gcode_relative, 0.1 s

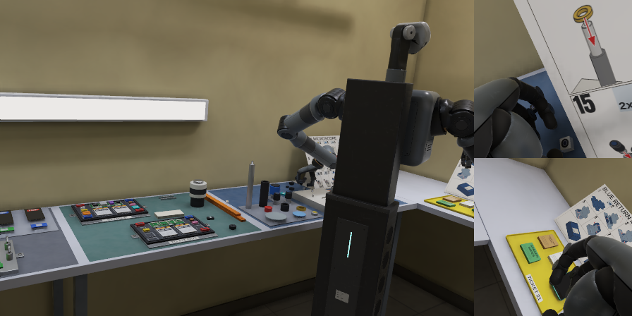R 589 -205 253, 0 0 -100, 98 22 0, 16, tips 17 24 108, 26 69 109, 6 44 75, -13 40 67. L 482 505 21, 0 0 -100, 19 -98 0, 12, tips 17 -27 108, 26 -66 109, 6 -44 75, -13 -40 66. Base. Camera -1402 -413 588, 79 58 -21, 60 -80 8

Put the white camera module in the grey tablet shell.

T2 G91 G1 X-0.1 Y0.4 Z-5.8 A0.0 B0.0 C0.0 S12.0
